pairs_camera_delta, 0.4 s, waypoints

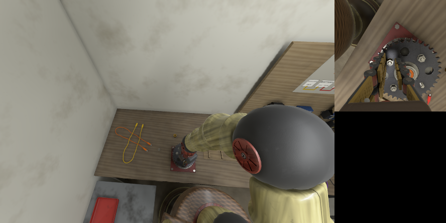R 106 298 816, 0 57 82, -56 -68 48, 19. Base. Camera 975, 0 -57 -82

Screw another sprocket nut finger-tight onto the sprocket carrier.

position x=+0 y=+0 z=+0 rotation rx=-0.1 ry=-29.0 rz=-41.1 grip=-19 | base forward=+0 left=+0 turn_left=+0.0
